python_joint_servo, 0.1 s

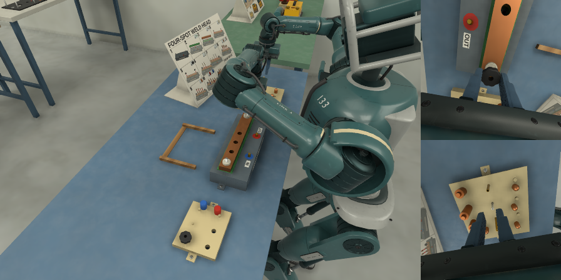R joints 132 84 -121 116 -82 98 -60, 356 -399 130, 0 -1 -100, -100 -2 0, 20. L joints 112 -8 -101 86 -66 78 0, 353 -129 119, -1 0 -100, 100 1 -1, 31. Torso joints 347. Base. Camera 184 723 736, 26 -69 -68, -94 -35 -1
right.servo_j([2.298, 1.468, -2.120, 2.030, -1.439, 1.707, -1.039])
right.gripper.move(0.020)
left.servo_j([1.954, -0.143, -1.770, 1.501, -1.160, 1.363, -0.004])
left.gripper.move(0.031)
torso.move(0.347)
base.move(0.000, 0.000, 0.000)

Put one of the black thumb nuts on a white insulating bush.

right.servo_j([2.296, 1.469, -2.121, 2.031, -1.441, 1.704, -1.039])
left.servo_j([1.950, -0.148, -1.797, 1.505, -1.161, 1.334, -0.005])
left.gripper.move(0.000)
torso.move(0.349)
